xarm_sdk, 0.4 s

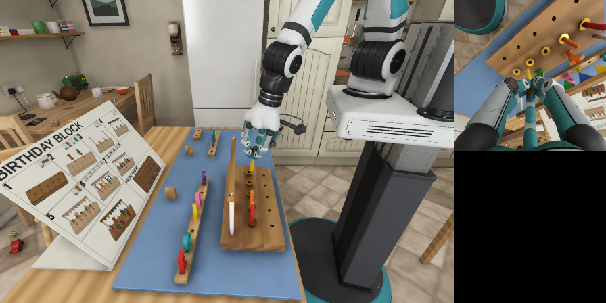R 387 295 156, 21 4 -98, 95 23 21, 6, tips 0 -10 147, 10 -3 148, 7 10 147, -7 10 147, -11 -3 147. Base. Camera 311 825 473, 25 -83 -51, -96 -27 -2
arm.set_servo_cartesian([387.3, 295.5, 156.2, 167.9, 0.4, 103.3])
arm.set_gripper_position(34)
arm.move_thumb(0.0, -10.0, 147.1)
arm.move_index(10.0, -2.8, 147.8)
arm.move_middle(6.8, 9.6, 147.2)
arm.move_ring(-6.8, 9.5, 147.3)
arm.move_little(-10.7, -3.2, 147.1)
base.move(0.0, 0.0, 0.0)

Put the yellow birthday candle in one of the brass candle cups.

arm.set_servo_cartesian([379.0, 353.8, 126.7, 168.1, -0.1, 103.4])
arm.set_gripper_position(0)
arm.move_thumb(0.0, -4.4, 144.0)
arm.move_index(2.2, -0.3, 143.6)
arm.move_middle(2.9, 3.9, 143.2)
arm.move_ring(-1.9, 2.8, 143.4)
arm.move_little(-4.3, -1.4, 143.3)
